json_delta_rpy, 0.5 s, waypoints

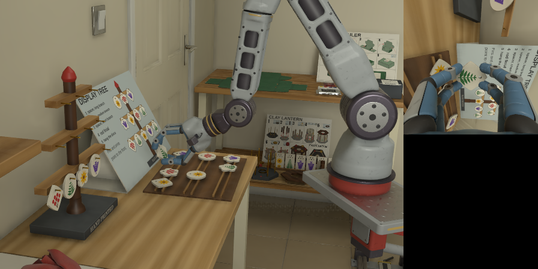R 758 -256 116, 70 -47 -54, 47 -26 84, 30, tips 19 -22 146, 18 24 146, -18 22 145, -18 -24 146. Base. Camera 1152 1109 614, -33 -89 -30, -94 34 2

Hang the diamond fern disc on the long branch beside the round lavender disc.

{"arm": {"position": {"x": 94.7, "y": 0.8, "z": 17.2}, "rotation": {"roll": -17.4, "pitch": -28.5, "yaw": 4.3}, "grip": 0.11, "thumb": {"thumb_x": -0.5, "thumb_y": 5.4, "thumb_z": -2.1}, "index": {"index_x": 1.0, "index_y": -10.3, "index_z": -2.9}, "middle": {"middle_x": 1.0, "middle_y": -7.0, "middle_z": -2.1}, "ring": {"ring_x": 0.5, "ring_y": 11.4, "ring_z": -3.1}}, "base": {"forward": 0.1, "left": 0.1, "turn_left": 0.0}}
